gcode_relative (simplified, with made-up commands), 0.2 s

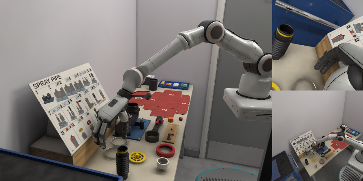R 766 373 79, -1 -1 -100, 71 70 -1, 92, tips 21 9 177, 34 123 178, 9 123 178, -14 57 94, -30 55 85. Base. Camera 573 1182 586, 11 -94 -32, -99 -12 1

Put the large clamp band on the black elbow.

G91 G1 X0.1 Y1.0 Z-5.2 A0.0 B0.0 C0.0 S92.0
